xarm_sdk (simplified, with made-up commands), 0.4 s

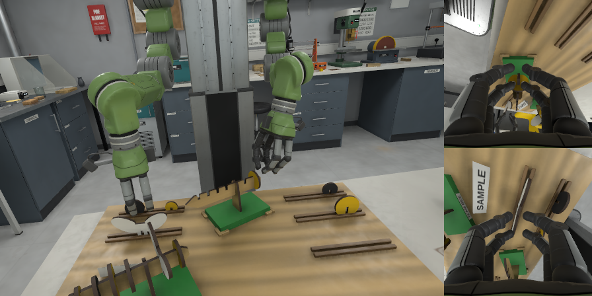R 505 -241 107, 0 0 -100, -96 -29 0, 16, tips 19 -16 147, 18 16 146, -18 15 147, -18 -16 147. L 416 79 126, 12 -29 -95, 92 40 0, 11, tips 18 14 146, 18 -14 146, -18 -13 146, -18 13 147. Base. Camera 1011 -63 442, -92 4 -39, 7 99 -8
right.set_servo_cartesian([505.1, -240.9, 107.3, -179.8, 0.1, -73.1])
right.set_gripper_position(107)
right.move_thumb(18.5, -15.7, 146.6)
right.move_index(18.4, 16.1, 146.4)
right.move_middle(-18.4, 15.5, 146.5)
right.move_ring(-18.4, -15.5, 146.6)
left.set_servo_cartesian([416.5, 79.3, 125.6, -179.8, 18.5, 113.8])
left.set_gripper_position(75)
left.move_thumb(18.2, 13.6, 146.4)
left.move_index(18.4, -13.5, 146.4)
left.move_middle(-18.4, -13.3, 146.3)
left.move_ring(-18.4, 13.5, 146.8)
base.move(0.0, 0.0, 0.0)

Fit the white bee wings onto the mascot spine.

right.set_servo_cartesian([504.9, -240.6, 106.6, -179.9, 0.1, -73.6])
right.set_gripper_position(122)
right.move_thumb(18.5, -17.7, 146.6)
right.move_index(18.4, 18.1, 146.4)
right.move_middle(-18.4, 18.5, 146.5)
right.move_ring(-18.4, -17.5, 146.6)
left.set_servo_cartesian([417.3, 78.7, 124.2, -179.7, 18.5, 113.9])
left.set_gripper_position(98)
left.move_thumb(18.2, 16.6, 146.4)
left.move_index(18.4, -16.5, 146.4)
left.move_middle(-18.4, -16.3, 146.3)
left.move_ring(-18.4, 16.5, 146.8)
base.move(0.0, 0.1, 0.0)
